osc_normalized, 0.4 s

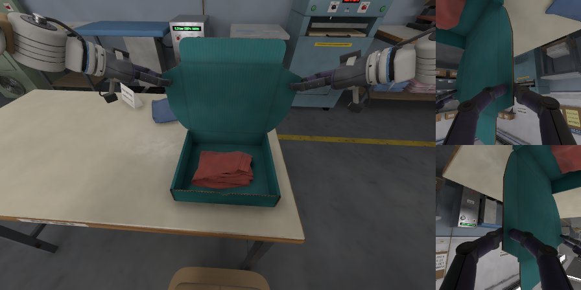R 544 -177 259, 60 63 -50, -72 69 0, 1, tips 0 -9 146, 0 8 146. L 549 173 260, 58 -64 -50, 74 67 0, 1, tips 0 8 147, 0 -9 146. Base. Camera 115 5 456, 70 4 -71, 6 -100 0

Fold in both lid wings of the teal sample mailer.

[-0.051, 0.038, -0.001, 0.009, 0.005, -0.199, 1.00, 0.000, 0.000, 0.000, 0.000, 0.008, 0.003, -0.049, -0.039, -0.001, -0.002, -0.011, 0.187, 1.00, 0.000, 0.000, 0.000, 0.000, -0.011, 0.000, 0.000, 0.000, 0.000]
